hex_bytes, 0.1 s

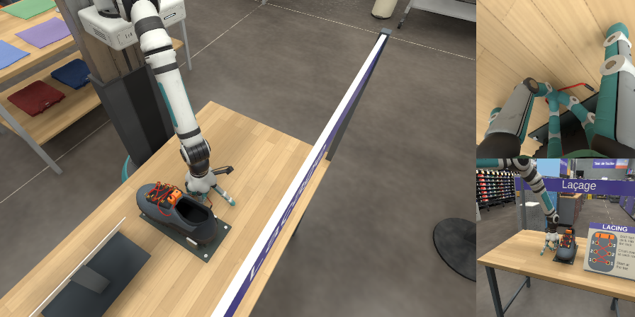R -122 842 478, 0 100 0, -63 0 -78, 0, tips 0 -6 135, 105 -35 136, 6 4 137, -6 4 137, -105 -34 136. Base. Camera 849, 0 80 61, 100 0 0

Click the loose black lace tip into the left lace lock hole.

7FB7D77CC800800800FFF8008008007EF80580880080080080D7FB7FC81480680A800800800
